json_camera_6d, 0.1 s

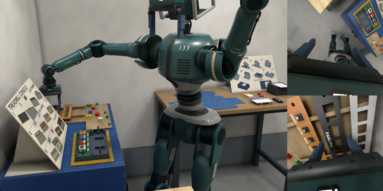R -504 64 1579, 2 95 30, -98 8 -18, 67. L 74 -207 955, 2 96 30, -72 -19 67, 110. Base. Camera 1472, -2 -96 -30
{"right": {"position": [-0.504, 0.064, 1.579], "rotation": [0.191, 0.288, -0.938, -0.981, 0.078, -0.176], "gripper": 0.067}, "left": {"position": [0.074, -0.207, 0.955], "rotation": [-0.696, 0.223, -0.683, -0.718, -0.194, 0.668], "gripper": 0.110}, "base": [0.000, 0.000, 0.000]}

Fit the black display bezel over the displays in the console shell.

{"right": {"position": [-0.503, 0.083, 1.585], "rotation": [0.191, 0.288, -0.938, -0.981, 0.077, -0.176], "gripper": 0.067}, "left": {"position": [0.074, -0.207, 0.955], "rotation": [-0.696, 0.224, -0.683, -0.718, -0.194, 0.668], "gripper": 0.110}, "base": [0.000, 0.000, 0.000]}
